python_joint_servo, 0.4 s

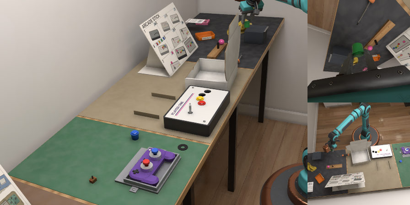R joints 30 -1 93 -1 61 2, 656 -348 1053, 37 -24 -90, 53 85 -1, 31. Base. Camera -313 1335 1680, 62 -61 -49, -73 -68 -8
arm.servo_j([0.523, -0.011, 1.626, -0.024, 1.066, 0.041])
arm.gripper.move(0.031)
base.move(0.000, 0.000, 0.000)

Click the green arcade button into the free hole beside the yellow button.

arm.servo_j([0.403, -0.014, 1.485, -0.012, 1.360, 0.095])
arm.gripper.move(0.028)
